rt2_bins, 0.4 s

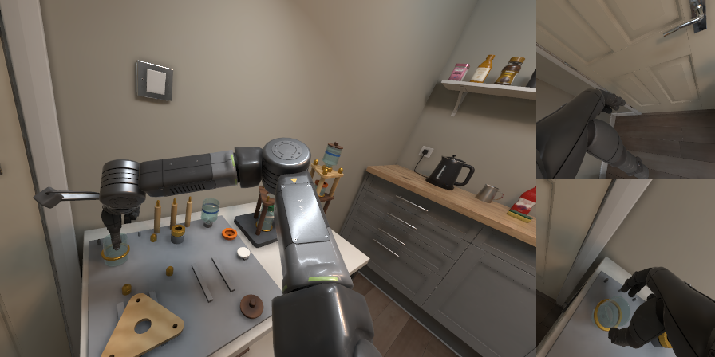R 595 -359 91, 0 0 -100, 86 -50 0, 60, tips 15 9 124, 24 84 126, 6 84 125, -10 41 66, -21 39 60. L 568 79 382, 0 0 -100, -100 0 0, 96, tips 15 12 123, 21 -106 124, 4 -106 125, -13 -107 122, -28 -104 102. Base. Head -68 17. Camera 163 -88 496, 27 -89 -37, -90 -37 23

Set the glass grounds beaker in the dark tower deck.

0 128 128 116 128 128 128 95 128 128 128 128 128 128 128 128 128 128 128 128 128 128 128 128 128 128 128 128 128 0 128 128 128 128 128 128 128 128 128 128 128 128 128 128 128 128 128 128 128 128
